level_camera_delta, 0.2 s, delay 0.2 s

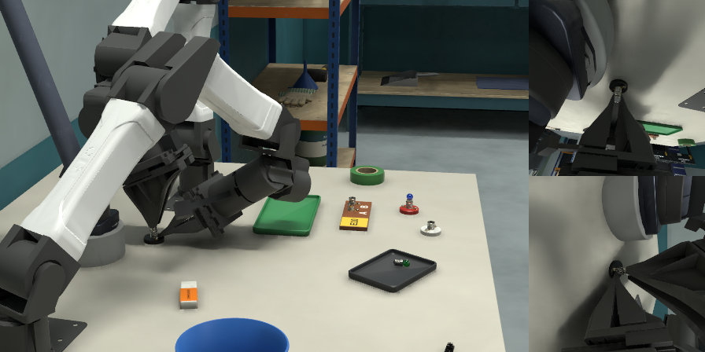R -156 502 1252, -76 55 35, -49 -83 25, 0. L -175 481 1256, 40 91 -12, 25 2 97, 10. Camera 517, 0 31 95, 100 1 0

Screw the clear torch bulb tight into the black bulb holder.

R500500500500500500500 L500500500500502500497
